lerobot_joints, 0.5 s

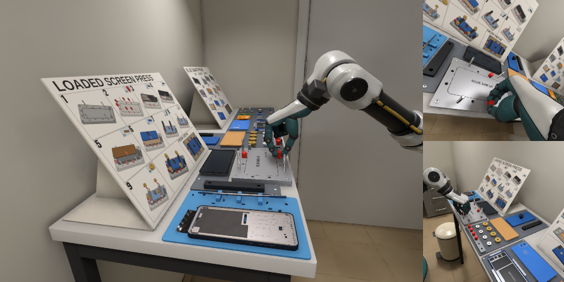R joints 23 26 108 7 -93 31, 516 -399 30, 0 -1 -100, 87 -49 1, 5, tips 15 37 124, 24 57 125, 6 56 125, -10 42 56, -22 42 51. Torso joints 273. Base. Camera 651 146 240, 7 -95 -31, -100 -6 -6
{"j1.pos": 23.1, "j2.pos": 25.8, "j3.pos": 107.8, "j4.pos": 7.0, "j5.pos": -92.6, "j6.pos": 31.1, "grip.pos": 5, "thumb_x.pos": 15.0, "thumb_y.pos": 36.6, "thumb_z.pos": 123.7, "index_x.pos": 23.8, "index_y.pos": 56.7, "index_z.pos": 125.5, "middle_x.pos": 6.4, "middle_y.pos": 56.3, "middle_z.pos": 125.3, "ring_x.pos": -10.1, "ring_y.pos": 42.3, "ring_z.pos": 55.9, "little_x.pos": -22.0, "little_y.pos": 41.7, "little_z.pos": 50.7, "t1.pos": 273.0, "forward.pos": 0.0, "left.pos": 0.0, "turn_left.pos": 0.0}

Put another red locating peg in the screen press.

{"j1.pos": 22.7, "j2.pos": 25.8, "j3.pos": 107.5, "j4.pos": 7.0, "j5.pos": -91.8, "j6.pos": 31.2, "grip.pos": 0, "thumb_x.pos": 16.0, "thumb_y.pos": 36.6, "thumb_z.pos": 123.7, "index_x.pos": 23.8, "index_y.pos": 55.7, "index_z.pos": 125.5, "middle_x.pos": 6.4, "middle_y.pos": 55.3, "middle_z.pos": 125.3, "ring_x.pos": -10.5, "ring_y.pos": 41.8, "ring_z.pos": 56.5, "little_x.pos": -21.5, "little_y.pos": 41.7, "little_z.pos": 51.0, "t1.pos": 273.0, "forward.pos": 0.0, "left.pos": 0.0, "turn_left.pos": 0.0}
